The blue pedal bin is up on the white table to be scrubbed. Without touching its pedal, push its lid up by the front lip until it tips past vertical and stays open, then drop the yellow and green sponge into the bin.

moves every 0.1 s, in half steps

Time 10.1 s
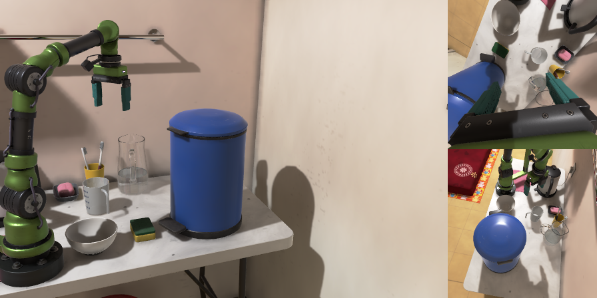C520 R416589581500600500408500538094e379556517

R500500500500500500495
R508504495506502497500
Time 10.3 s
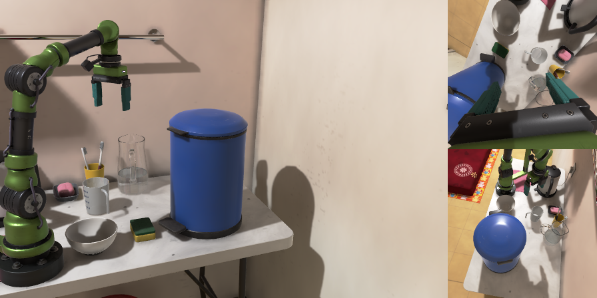C520 R416589581500600501408500538094e379556517

R520510484511506491474
R533516472519510486500
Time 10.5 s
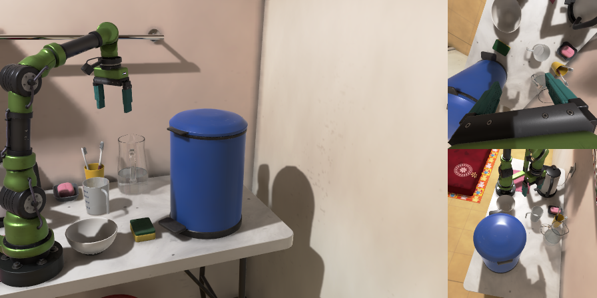C520 R418590580503600504408501540091e377556514

R543520465524514481460
R546522461528516479461
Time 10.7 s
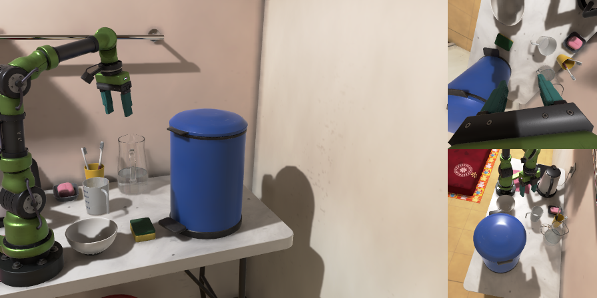C520 R423593575512598515411504546055e374555507

R548522459530514479460
R548522457530514477463
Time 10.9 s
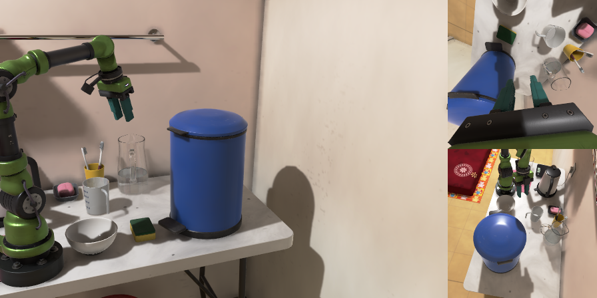C520 R429595571521595525414505551026e369556499

R548522457528516477466
R548520457528516477500
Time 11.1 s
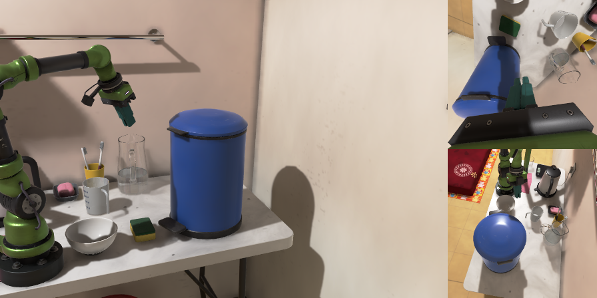C520 R434598566530589533418506557000e364557493

R550520456530514477500
R550518458530514477500
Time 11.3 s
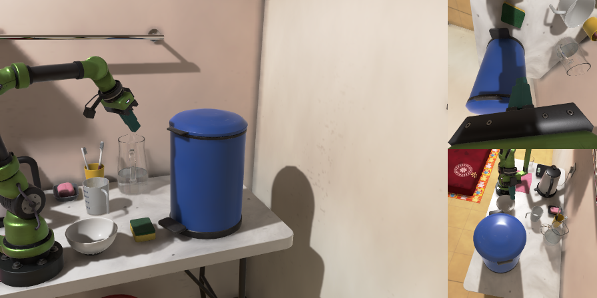C520 R439600561539582541422506562000e360559487

R550518458528514479500
R550518458528516479500
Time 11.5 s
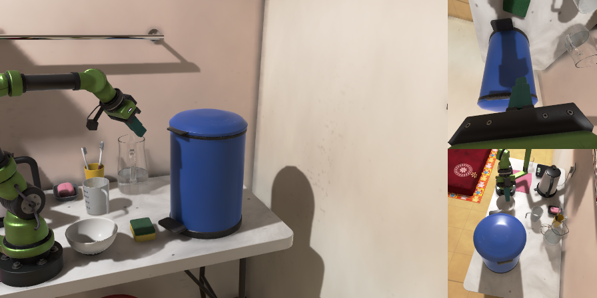C520 R443602558545576546424505565000e356560483

R552518458528516477500
R552516462528514477500
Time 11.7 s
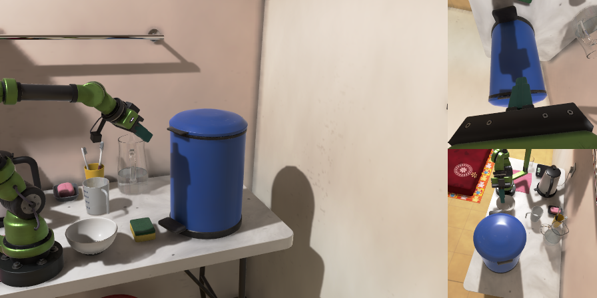C520 R450604553556565552430504571000e354562480

R551514468526512479500
R542512475520512484500
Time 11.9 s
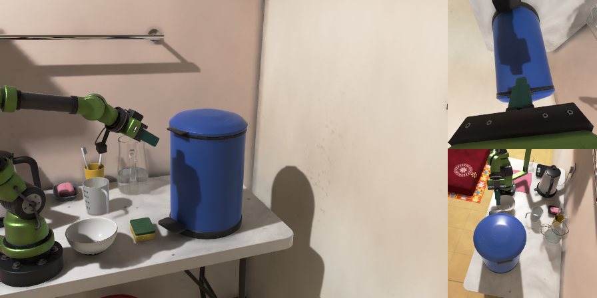C520 R455606550562556555433501574000e354563477

R530508483515508488500
R519504492507504493500
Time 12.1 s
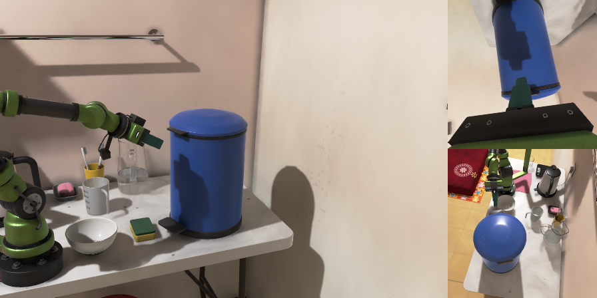C520 R458606548566551556435500576000e356564475

R508502497
hold
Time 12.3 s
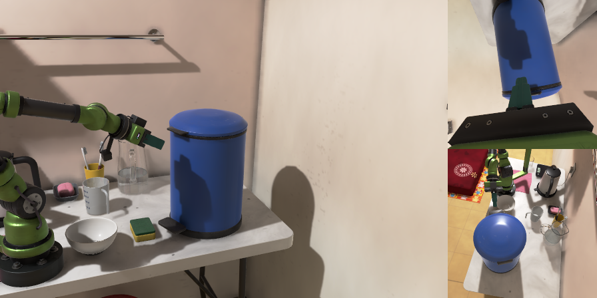C520 R459606548566550556435500576000e356564475

hold
R502500504
R516506516500502500500
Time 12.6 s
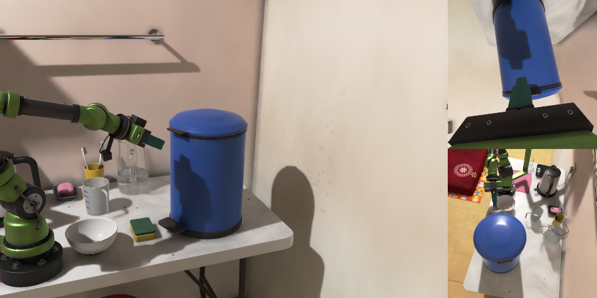C520 R459607548566550556435500576000e356564475

R531512531
R538510536
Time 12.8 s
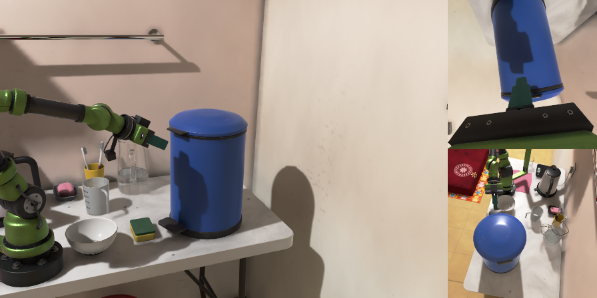C520 R462608551566550555436500577000e360561478

R534498535
R523484524
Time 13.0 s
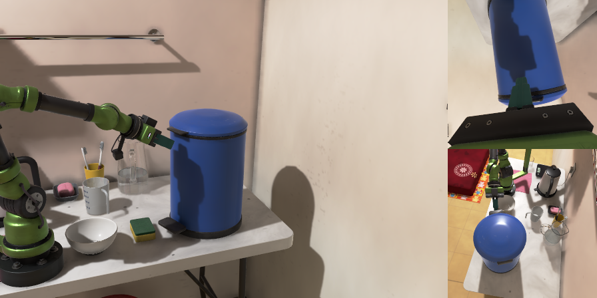C520 R466608555566550555436500577000e365559482

R513472511
R504464504502500498500
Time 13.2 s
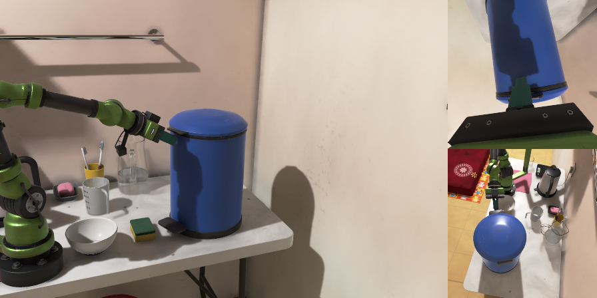C520 R467605557566550555436500577000e366559483

R502458500
R500452502502500498500
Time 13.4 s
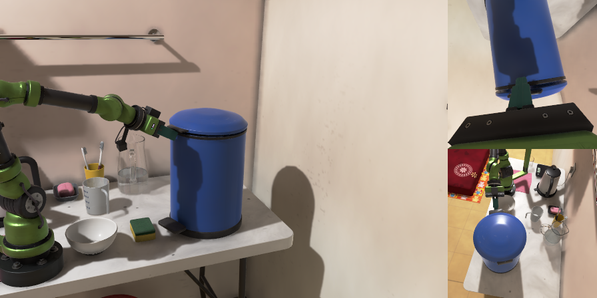C520 R467601557567549556436500577000e365559483

R502446504502500498500
R507436505504500496500
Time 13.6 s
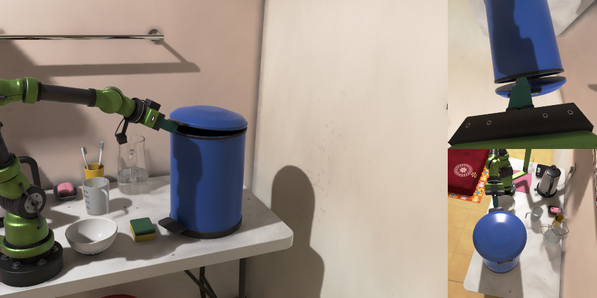C520 R468595557567549556436500577000e364559484

R511426509506502495500
R518414516505502493500
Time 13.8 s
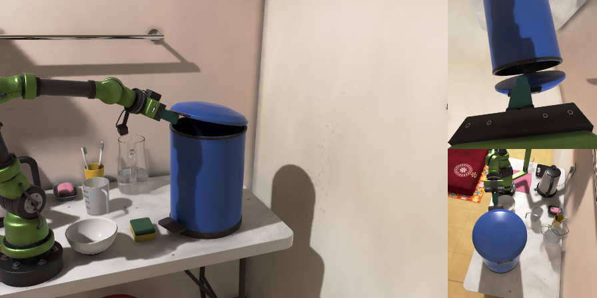C520 R469587558568547556437500577000e363559484

R525406526507500491500
R532402533509500489500
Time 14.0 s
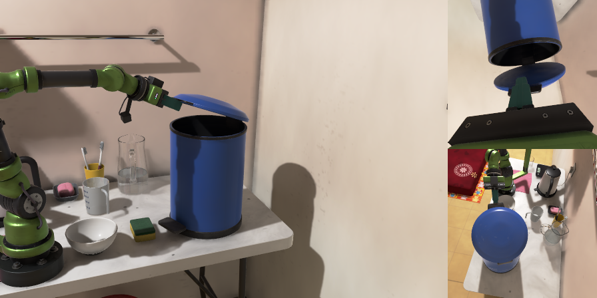C520 R471577561570543557437500577000e365558487

R540402540509502487500
R547406547511502487500
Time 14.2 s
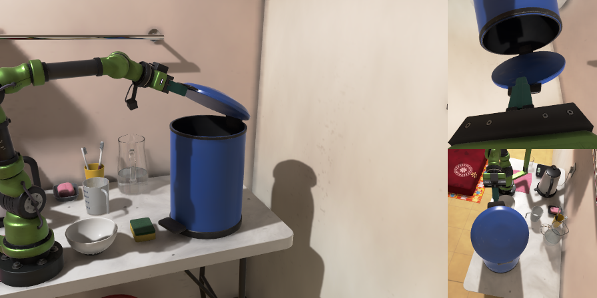C520 R474570564571540558437500578000e368557492

R552412553511502487500
R558420558510502485500
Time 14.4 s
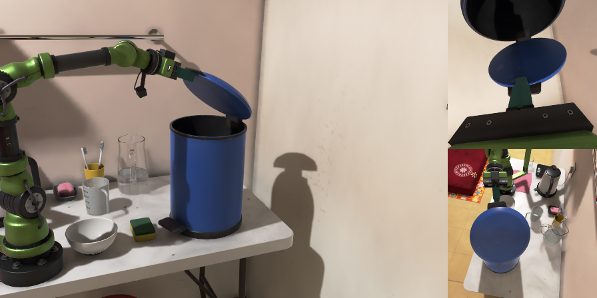C520 R481557570574533559438500578000e373556498

R563428562512500485500
R567438565512500485500
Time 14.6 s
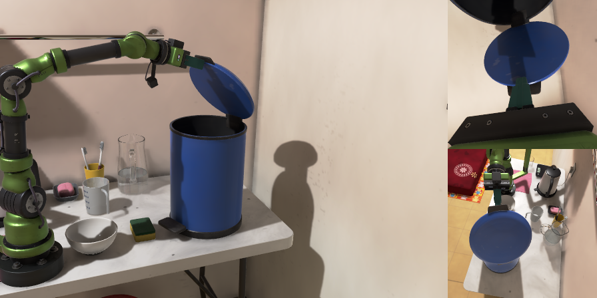C520 R486551575575529560438500578000e378555507

R567448567512502483500
R567458565512502483500
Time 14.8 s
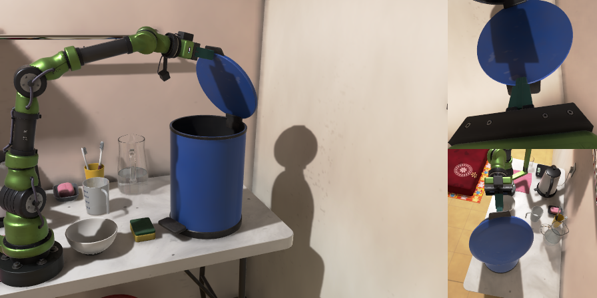C520 R493545583576522561438500578000e384557517

R565468561512502485500
R558476558511502487500
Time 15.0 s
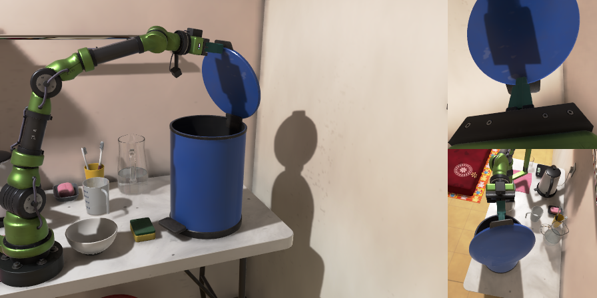C520 R501540592578513561438500579000e390560525

R554482553509502487500
R549488547509502489500
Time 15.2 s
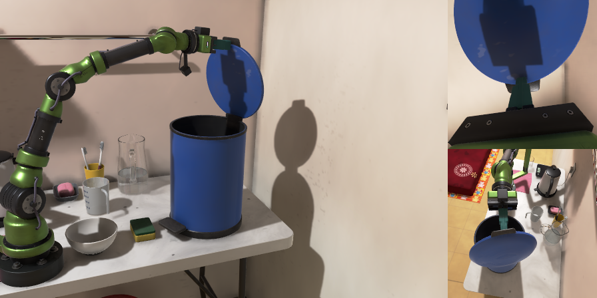C520 R507538598579508561439500579000e397563531

R544492540509502489500
R536494532507502491500
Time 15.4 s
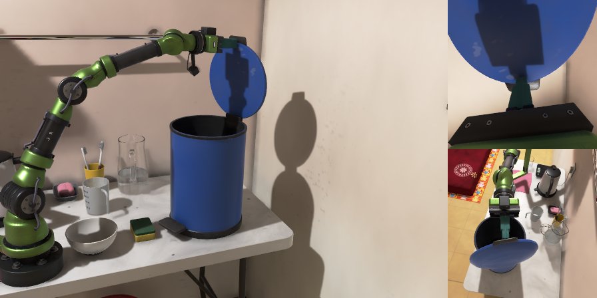C520 R512537602579503561439500579000e403567535

R527496525505500493500
R516498514
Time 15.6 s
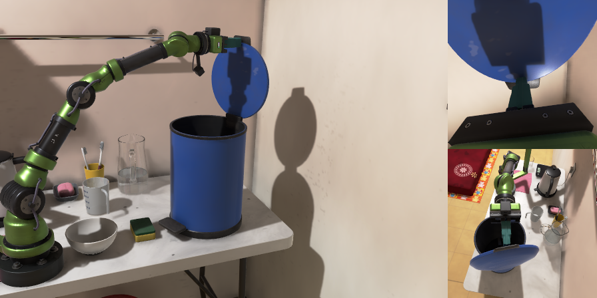C520 R514537605580501560440500580000e407571538

R507500505502500498500
hold
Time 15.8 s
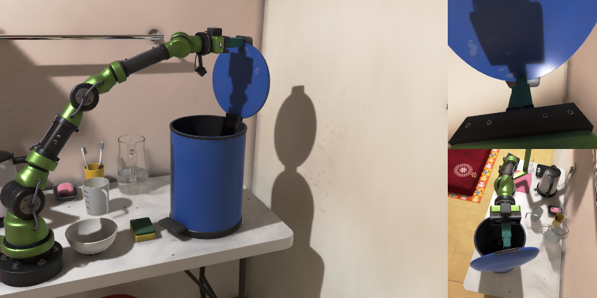C520 R515537606580499561439500580000e408571538

hold
R478504480492496503500
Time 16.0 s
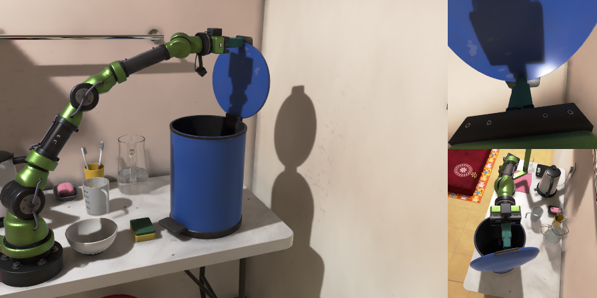C520 R515537606580499561439500580000e408571538

R454510463483490506500
R428518449477484507500
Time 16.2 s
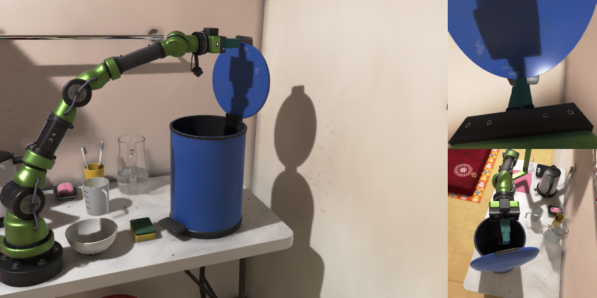C520 R511538602578504563437503577000e402566534

R414532447471482507500
R406538446469480509500
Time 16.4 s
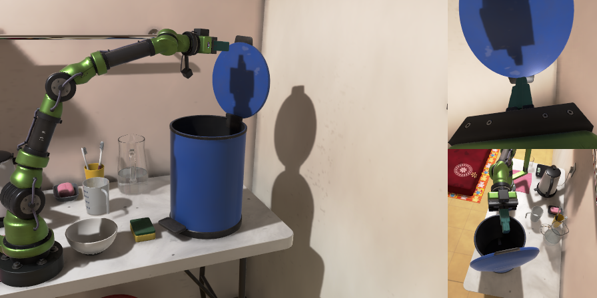C520 R502541596573512567432510572000e394561525

R406546446467480512500
R406554448467480510500
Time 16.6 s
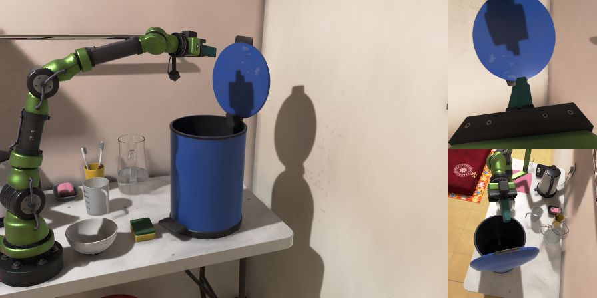C520 R492545590567522570426515566000e386557517

R408560449467480510500
R411564453467480512500
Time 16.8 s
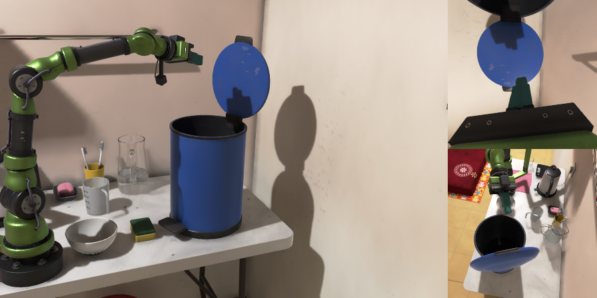C520 R482552585561532572421521558000e380556510

R413570455467480512512
R415576457467480512500
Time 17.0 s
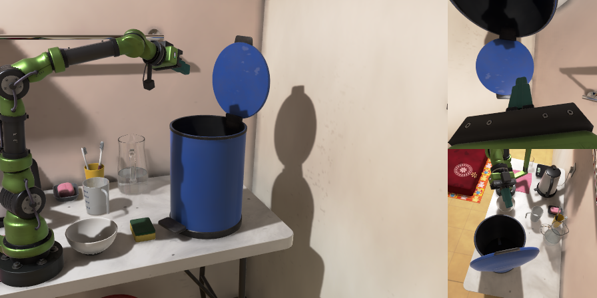C520 R472559580555543572416524549000e374555503

R419580456467480512530
R423586458467480510500
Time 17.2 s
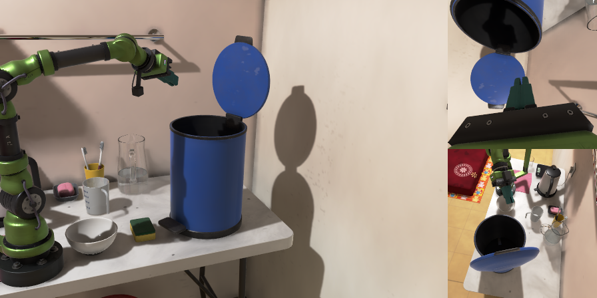C520 R465565576550550571413526542003e370556498

R428590461467480510540
R434596465467480512500
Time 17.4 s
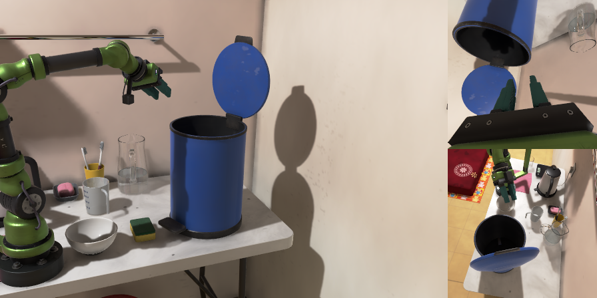C520 R457574572543560568410528532032e366556493

R440600466467480512530
R444604470467480510500
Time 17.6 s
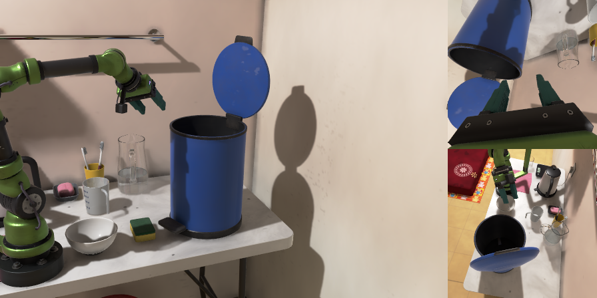C520 R450585568536569563407528522057e364557490

R451606473467480510518
R459610476467480510500
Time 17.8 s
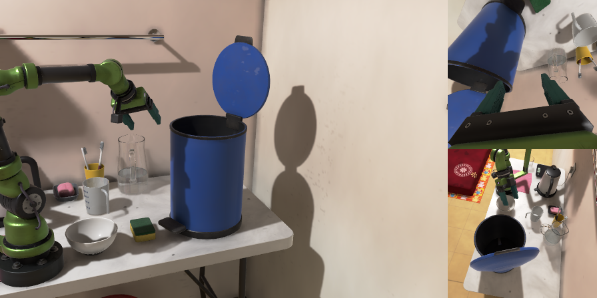C520 R443599564528579555404527509082e363558489

R466612480467480510503
R474614483469480509500
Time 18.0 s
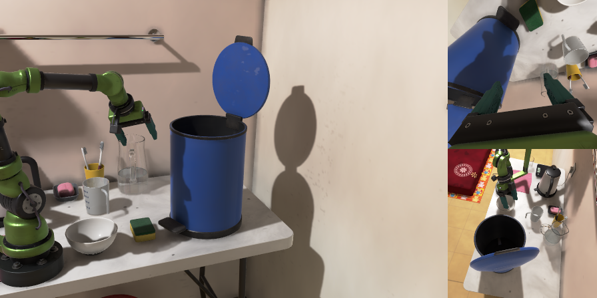C520 R440611562521586546403525499085e364557490

R480614486469480509500
R487616489469482509500
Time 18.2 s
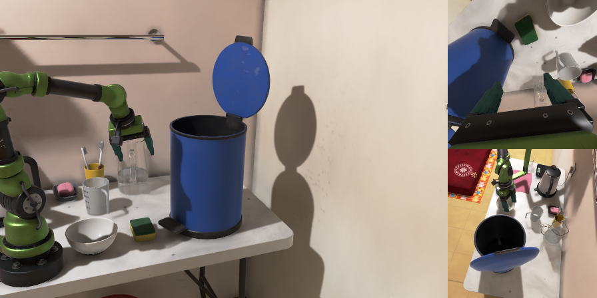C520 R438620561517590540403522491085e367556493

R495616490467482510500
R501614492467480510500
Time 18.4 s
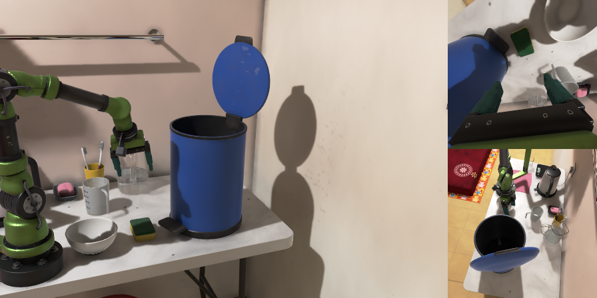C520 R437636559510596527403516480085e372555500

R506612495469480509500
R512604497473482507500
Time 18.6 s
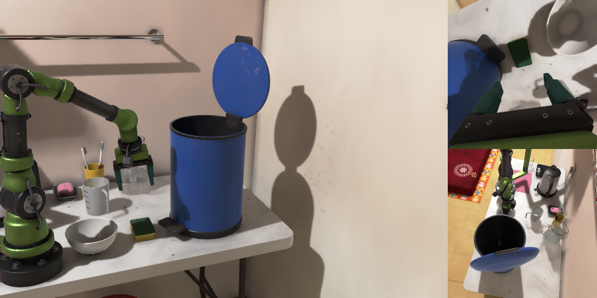C520 R437645559506598519404511473085e379555510

R514592499475484507500
R512570501480488504500
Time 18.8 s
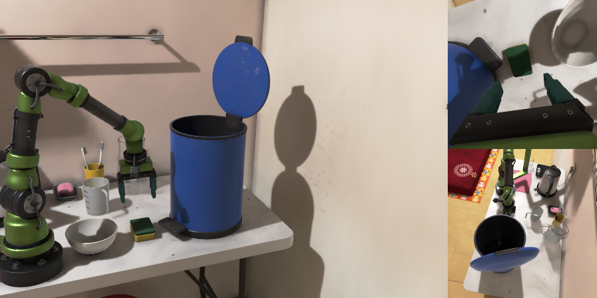C520 R439659559501600506407504464085e385557520

R510548501486492503500
R506524501
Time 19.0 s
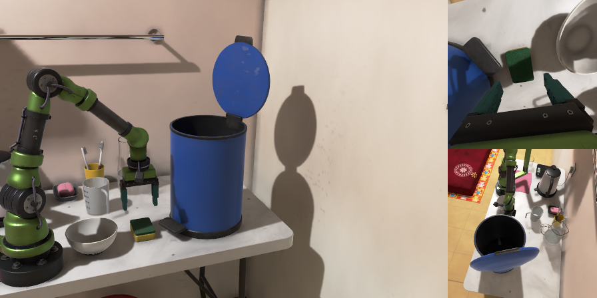C520 R440664559500600501408500461085e388559525

R502508502498498500500
hold
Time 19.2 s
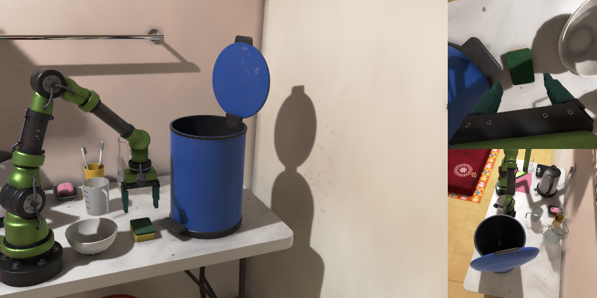C520 R440665559500600500408500461085e389560526

hold
R499526506
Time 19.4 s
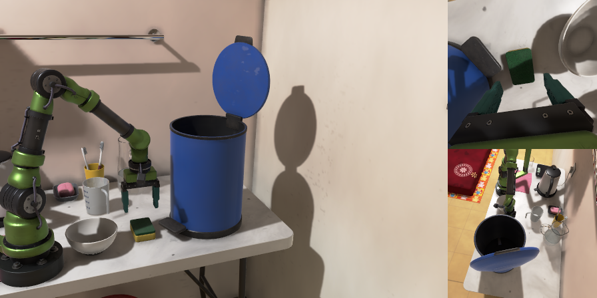C520 R440665559500600500408500460085e389560526

R497554510
R497572508500502500500
